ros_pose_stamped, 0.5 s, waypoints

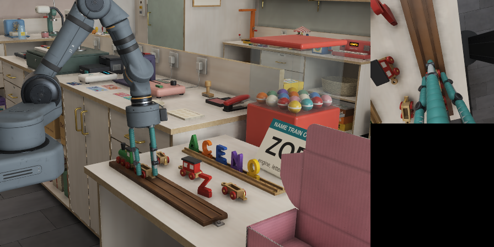R 431 -30 40, 1 -18 -98, -86 -51 8, 47. Base. Camera -259 -1178 572, 56 78 -28, 81 -58 1
pose: {position: {x: 0.4313, y: -0.0303, z: 0.0401}, orientation: {x: 0.866, y: -0.492, z: 0.046, w: 0.075}}
gripper: {position: 0.0474}
base: {forward: 0.0000, left: 0.0000, turn_left: 0.000}

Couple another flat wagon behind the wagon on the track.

pose: {position: {x: 0.4313, y: -0.0302, z: 0.0409}, orientation: {x: 0.866, y: -0.492, z: 0.045, w: 0.079}}
gripper: {position: 0.0636}
